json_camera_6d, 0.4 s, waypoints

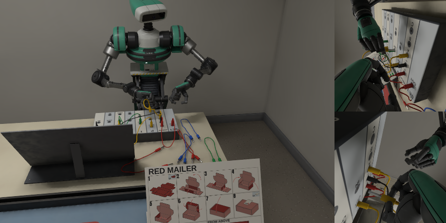R -97 -11 1679, 18 74 -65, 98 -16 9, 2, tips 18 34 107, 19 56 108, 6 45 62, -10 43 56, -22 42 51. L 66 -40 1688, -4 93 -36, 100 3 -4, 15, tips 17 -26 106, 17 -68 107, 7 -44 74, -10 -41 66, -21 -39 59. Base. Camera 924, 0 -88 -48
{"right": {"position": [-0.097, -0.011, 1.679], "rotation": [0.037, 0.657, 0.753, 0.984, -0.156, 0.088], "gripper": 0.002, "thumb": [0.018, 0.034, 0.107], "index": [0.019, 0.056, 0.108], "middle": [0.006, 0.045, 0.062], "ring": [-0.010, 0.043, 0.056], "little": [-0.022, 0.042, 0.051]}, "left": {"position": [0.066, -0.040, 1.688], "rotation": [0.026, 0.356, 0.934, 0.999, 0.025, -0.037], "gripper": 0.015, "thumb": [0.017, -0.026, 0.106], "index": [0.017, -0.068, 0.107], "middle": [0.007, -0.044, 0.074], "ring": [-0.010, -0.041, 0.066], "little": [-0.021, -0.039, 0.059]}, "base": [0.000, 0.000, 0.000]}

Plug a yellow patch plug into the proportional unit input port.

{"right": {"position": [-0.096, -0.003, 1.684], "rotation": [0.059, 0.681, 0.730, 0.985, -0.160, 0.069], "gripper": 0.000, "thumb": [0.019, 0.044, 0.102], "index": [0.021, 0.043, 0.100], "middle": [0.006, 0.045, 0.063], "ring": [-0.010, 0.043, 0.056], "little": [-0.022, 0.042, 0.051]}, "left": {"position": [0.066, -0.040, 1.688], "rotation": [0.028, 0.354, 0.935, 0.999, 0.023, -0.038], "gripper": 0.015, "thumb": [0.017, -0.026, 0.106], "index": [0.017, -0.068, 0.107], "middle": [0.007, -0.044, 0.074], "ring": [-0.010, -0.041, 0.066], "little": [-0.021, -0.040, 0.059]}, "base": [0.000, 0.000, 0.000]}
